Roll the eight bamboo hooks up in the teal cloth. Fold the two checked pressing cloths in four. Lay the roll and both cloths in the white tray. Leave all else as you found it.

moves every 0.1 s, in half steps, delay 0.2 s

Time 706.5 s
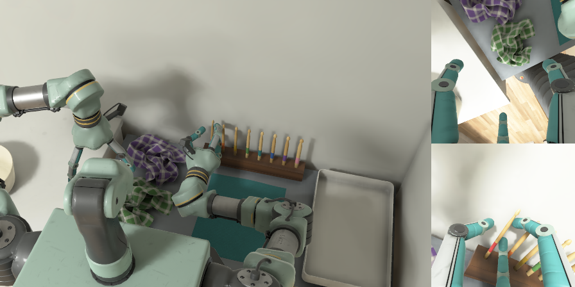C549 R496772495523500597597500477036t500474646i522513647m478513646e542751406 L428745449500600500597500476142t500582647i571459647m429459647e359698441

Rt500504499i494497498m506497498
R502498496t500501500i499499500m501500500
Rt500503499i496498499m504498499
Rt500500501i501500501m499500501
Rt500504499i496498499m503498499
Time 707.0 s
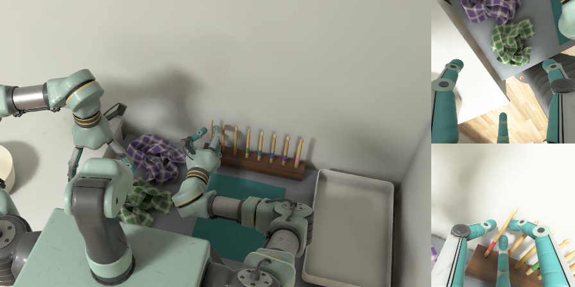C549 R496772495523500597597500477024t500479646i516509645m483510645e542751406 L428745449500600500597500476142t500582647i571459647m429459647e359698441

Rt500499500i501501501m498501501
Rt500503499i496498499m503498499
Rt500500501i502501501m500500501
Rt500501500i499499500m501499500
Rt500501501i500500501m500500501
Rt500504501i497498501m502499501
hold
Rt500505500i496498500m503498500
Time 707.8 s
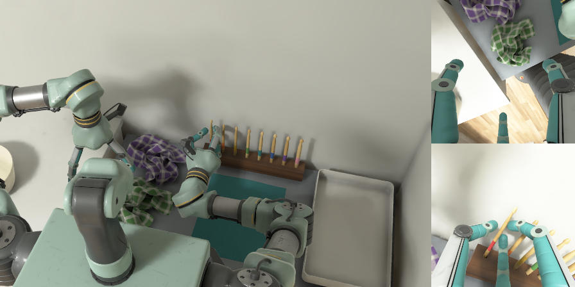C549 R496772495523500597597500477020t500482647i514508646m484509646e542751406 L428745449500600500597500476142t500582647i571459647m429459647e359698441

Rt500506500i495497500m504498500
Rt500506500m504498500
Rt500500499i495497500m504498501
Rt500499499i495496499m504497500
Ri495497500m505497500
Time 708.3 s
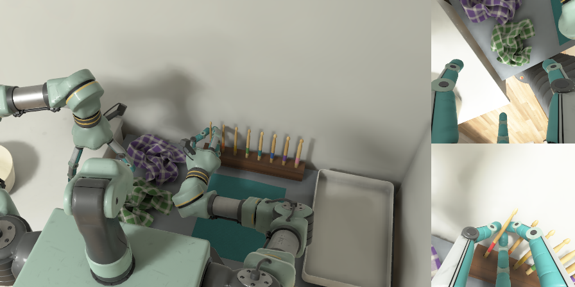C549 R496772495523500597597500477007t500488646i508505647m489506647e542751406 L428745449500600500597500476142t500582647i571459647m429459647e359698441

Rm505497499
Rm505497500
Rt500503499i495498497m504498497
Rt500506497i491495494m508495494
Rt500504500i498500499m504498499
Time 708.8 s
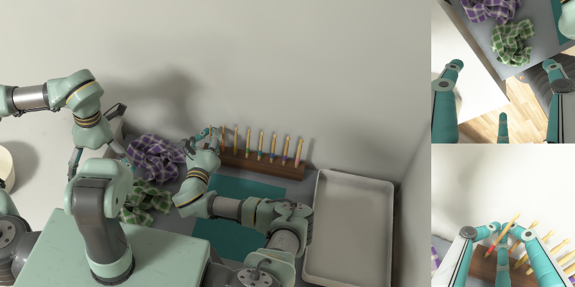C549 R496772495523500597597500477002t500487646i506502648m493504648e542751406 L428745449500600500597500476142t500582647i571459647m429459647e359698441

Rt500503501m504499500
Rt500503501
Rt500505500
hold
Rt500504498i493496496m508496496
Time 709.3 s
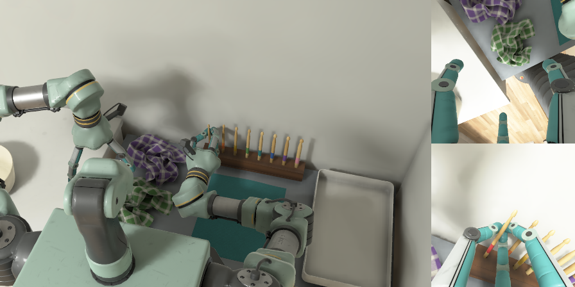C549 R496772495523500597597500477000t500491647i506503648m493504648e542751406 L428745449500600500597500476142t500582647i571459647m429459647e359698441

Rt500504497
Rt500502498i495497497m506497497
Rt500496499i502502498m498501498
Rt500489500i510507499m490506499
Rt500487500i513508499m487508499
hold
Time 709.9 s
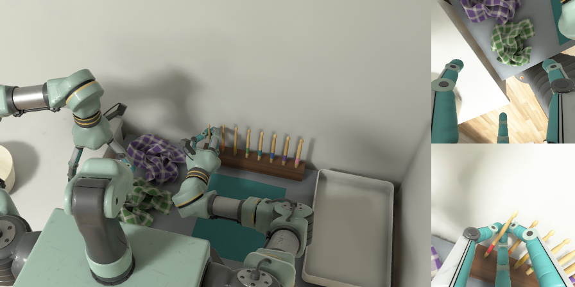C549 R496772495523500597597500477006t500487646i509505646m492505647e542751406 L428745449500600500597500476142t500582647i571459647m429459647e359698441

hold
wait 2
R502496496
R502496494502500500500
R500496490504500498500
R497498488
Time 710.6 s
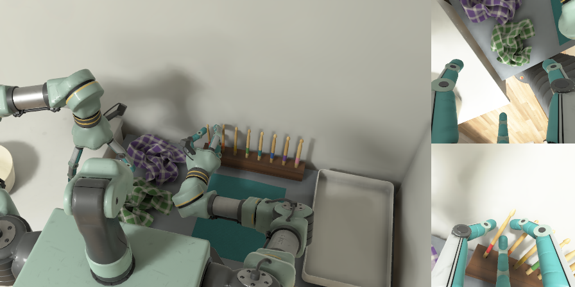C549 R496772495523500597597500477029t500478647i519511646m481511647e542751406 L428745449500600500597500476142t500582647i571459647m429459647e359698441

R495498484506500498500
R493498480
R495498480504500500500
hold
R500496492502500500500
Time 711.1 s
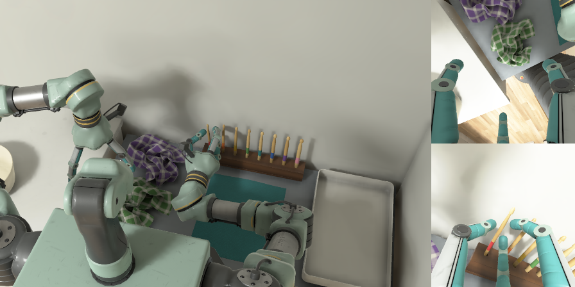C549 R495772492523497597597500477029t500478647i520511646m480511647e542753404 L428745449500600500597500476142t500582647i571459647m429459647e359698441

hold
hold
Rt500504500i497498500m504498500
Rt500505500i496498500
Rt500505500m504497500
Rt500505500i496498500m505497500
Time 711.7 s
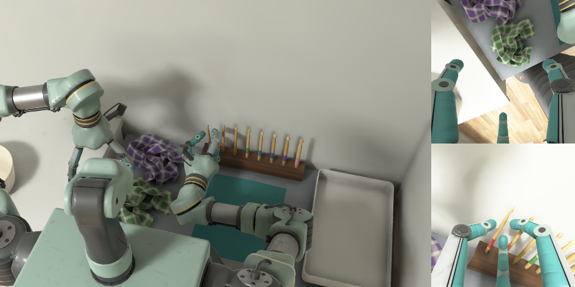C549 R495772491523496597597500477026t500480647i518510646m482511647e542754404 L428745449500600500597500476142t500582647i571459647m429459647e359698441

Rt500505500i496498500
Rt500505500i496498500m505497500
Rt500505500i496498500m505497500
Rt500500499i496498500m505497499
Rt500500499i498498500m506496499
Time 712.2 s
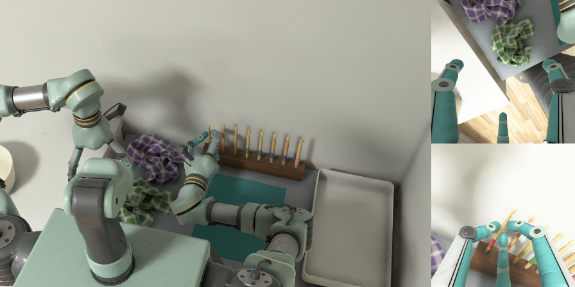C549 R495772491523496597597500477012t500487647i512508647m488508647e542754404 L428745449500600500597500476142t500582647i571459647m429459647e359698441

Rt500500499i501500500m506496499
Rm505496500
Rt500503499i498498499m502497498
Ri496497498m502497497
hold
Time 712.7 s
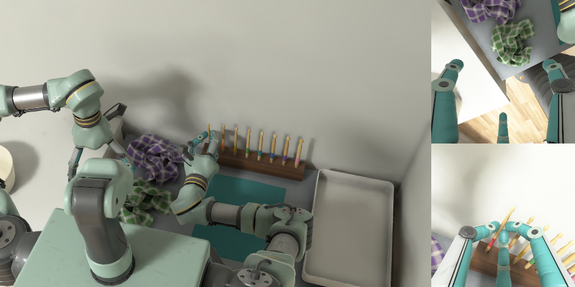C549 R495772491523496597597500477008t500485647i511507647m494505648e542754404 L428745449500600500597500476142t500582647i571459647m429459647e359698441

Ri498499499
hold
hold
R500492498
R500484498
R500478498
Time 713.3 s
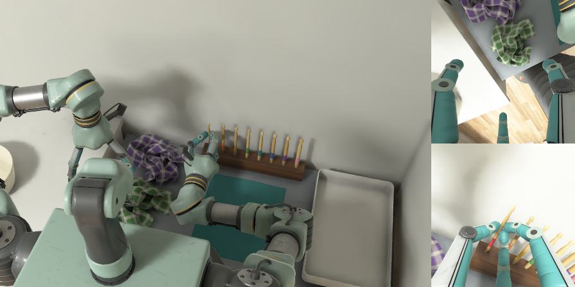C549 R495771491523496597597500477006t500486647i509505645m494505646e542754404 L428745449500600500597500476142t500582647i571459647m429459647e359698441

R502476498
R502476498
R502478496
R502484496
hold
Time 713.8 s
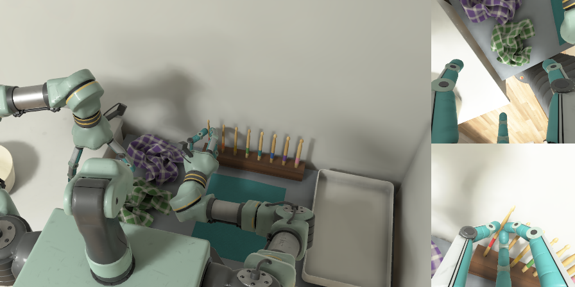C549 R495767491523496597597500477006t500486647i509505645m494505646e543752405 L428745449500600500597500476142t500582647i571459647m429459647e359698441

R502494498
hold
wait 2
Re497482514
Re497460528
Re494440542
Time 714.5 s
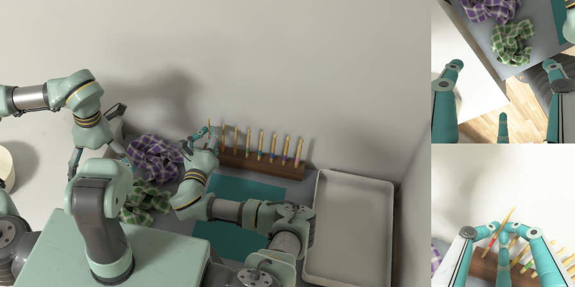C549 R495767491523496597597500477006t500486647i509505645m494505646e543752405 L428745449500600500597500476142t500582647i571459647m429459647e359698441

Re490428550
Re482424551
Re476422549
Re470422547
Re462424544
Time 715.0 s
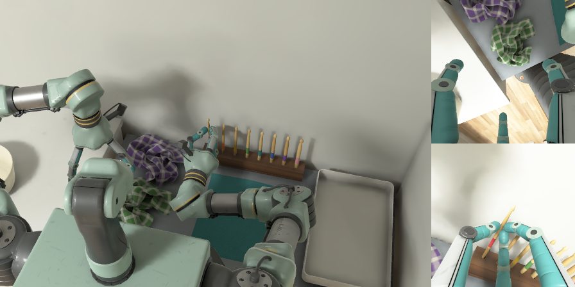C549 R495767491523496597597500477006t500486647i509505645m494505646e541738414 L428745449500600500597500476142t500582647i571459647m429459647e359699441

Re456424542
Re446424540
Re442426535
R502488498e445430529
R502476498e463440520
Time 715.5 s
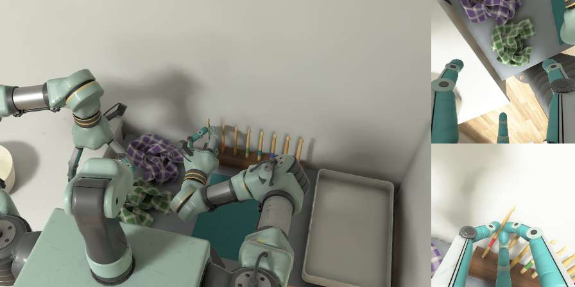C549 R495767491523496597597500477006t500486647i509505645m494505646e533723422 L428745449500600500597500476142t500582647i571459647m429459647e359698441

R502466498e485456511
R502464496e498468506
R502466496e502474504
R502470496
R502476494498504504500
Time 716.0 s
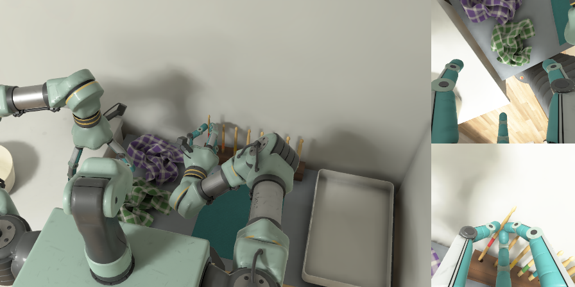C549 R495761491523496597597500477006t500486647i509505645m494505646e530713425 L428745449500600500597500476142t500582647i571459647m429459647e359698441

R500480490493510512500
R503484480489516520500
R503486472487518523500
R506488462487518523500
R508488458487520523500
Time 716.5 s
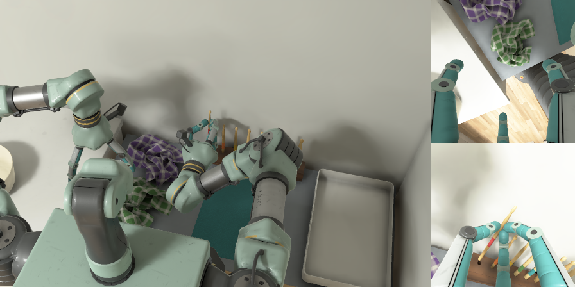C549 R495758489530503595595507470006t500486647i509505645m494505646e532712425 L428745449500600500597500476142t500582647i571459647m429459647e359699441

R510490458487520523500
R510492458487520523500
R512494462485520525500
R514496467483522527500
R519498471483524531500
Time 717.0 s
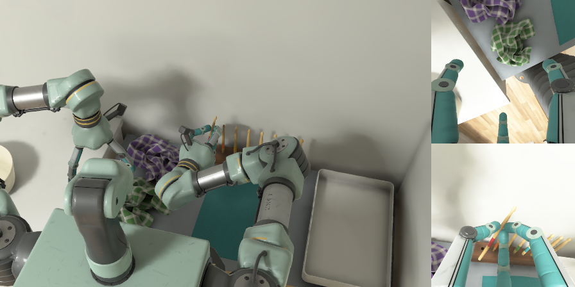C549 R497757481541519589588519456006t500486647i509505645m494505646e537717423 L428745449500600500597500476142t500582647i571459647m429459647e359699441

R521500471483526531500e514512493
R527502471482526533500e516496495
R529506471480528533500e514472501
R531508471480528533500e518454503
R533510470480528533500e518446503
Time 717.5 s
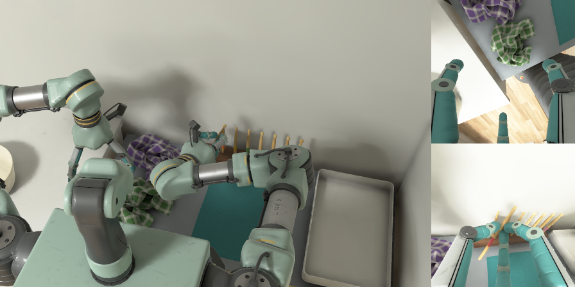C549 R502759476549540577573530438006t500486647i509505645m494505646e541719421 L428745449500600500597500476142t500582647i571459647m429459647e359698441

R535512470481526531500e526456497
R537514472480526533500
R537516472480526533500
R539518474480526533500
R539520474480526533500
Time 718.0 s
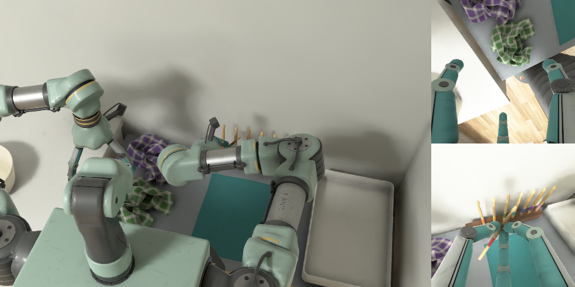C549 R509762470550561561552535422006t500486647i509505645m494505646e547710420 L428745449500600500597500476142t500582647i571459647m429459647e359698441

R539522476480526533500
R537522478480526533500
R535522480480526533500
R533522481480526533500
R531522481480526533500
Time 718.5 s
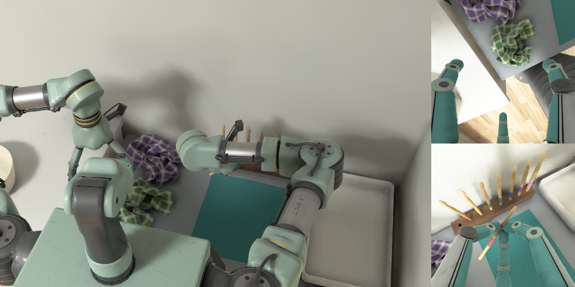C549 R516767465544578544530533411006t500486647i509505645m494505646e556712415 L428745449500600500597500476142t500582647i571459647m429459647e359698441

R527522483480526533500
R525522485480526533500
R521524487483524529500
R519524489485520525500
R515524489489516520500
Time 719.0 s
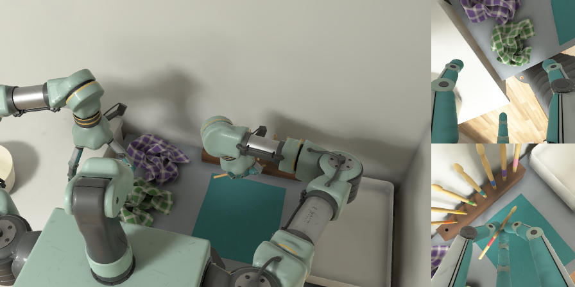C549 R522774462529593523504523403006t500486647i509505645m494505646e564715410 L428745449500600500597500476142t500582647i571459647m429459647e359698441

R513526489489516518500
R512526491491514518500
R510522492491512516500t500504500i498499501m502499501
hold
Rt500504501i497499501
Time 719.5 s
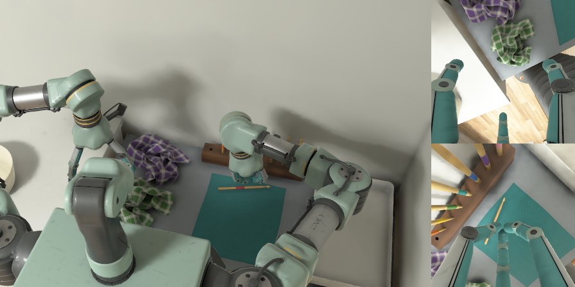C549 R524779460519597513491515402003t500488646i509505645m494503645e567719406 L428745449500600500597500476142t500582647i571459647m429459647e359698441

Rt500505500i495498500
Ri497498499
R500490498t500504498i495497497m505497497e496496502 L500490498e502494502
R500478498i495497497e496482502 L500478498e502482502
R500458498e496464502 L500458498e502462502
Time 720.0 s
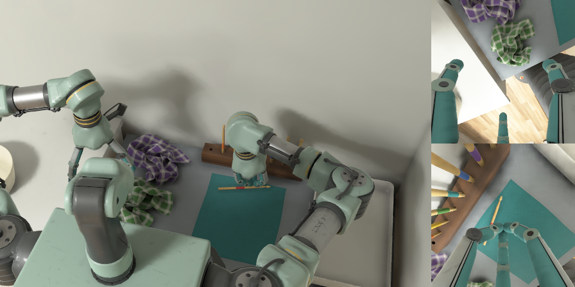C549 R524780459516598511489513401000t500492648i507504647m494504647e567720406 L428745449500600500597500476142t500582647i571459647m429459647e359698441

R500442498m505497498e498448502 L500442496e502446502
R500428496e498436504 L500428496e504436502
R500428496e498436504 L500428496e504436502
R500434498e498442502 L502436498e504440502
R500440498e496446502 L502442498e504444502
